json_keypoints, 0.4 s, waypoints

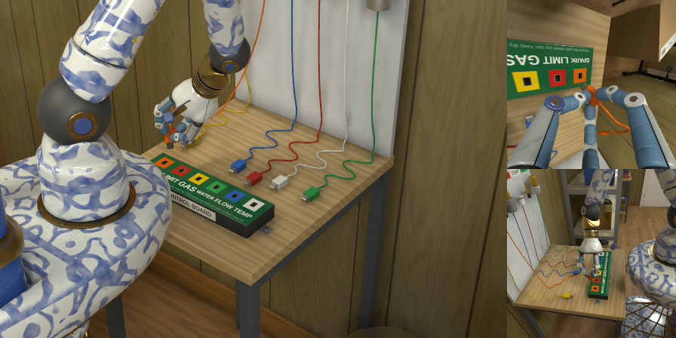R 370 99 843, -5 54 -84, 43 77 47, 12, tips 0 -9 146, 16 7 144, -15 6 144. Camera -647 -910 1717, 65 52 -56, 62 -78 0
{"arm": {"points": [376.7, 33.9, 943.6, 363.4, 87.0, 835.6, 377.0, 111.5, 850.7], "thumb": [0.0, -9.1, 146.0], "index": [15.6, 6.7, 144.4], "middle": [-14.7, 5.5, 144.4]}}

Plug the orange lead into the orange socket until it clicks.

{"arm": {"points": [362.6, 18.1, 922.4, 354.8, 93.3, 828.7, 358.8, 107.6, 842.0], "thumb": [0.0, -5.7, 144.8], "index": [-1.5, 2.3, 135.4], "middle": [3.0, 2.1, 135.3]}}
